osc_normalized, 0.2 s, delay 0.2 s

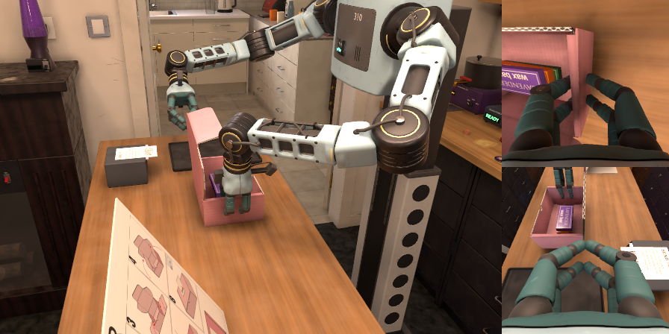R 537 -150 148, -1 81 -59, 100 1 0, 0, tips 18 -6 131, 19 7 130, -19 4 130, -19 -10 130. L 460 173 46, 1 -26 -97, -1 97 -26, 3, tips 18 7 130, 19 -13 131, -19 -13 131, -19 7 130. Base. Camera 624 974 570, -22 -86 -45, -97 24 1

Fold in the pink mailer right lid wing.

[-0.008, 0.047, -0.002, 0.001, -0.002, -0.021, 1.00, 0.000, 0.000, 0.000, 0.000, 0.000, 0.000, 0.000, 0.000, 0.000, 0.000, 0.000, 0.000, 0.000, 0.000, 0.000, 0.000, 0.000, 0.000, 1.00, 0.000, 0.000, 0.000, 0.000, 0.000, 0.000, 0.000, 0.000, 0.000, 0.000, 0.000, 0.000, 0.000, 0.000, 0.000]
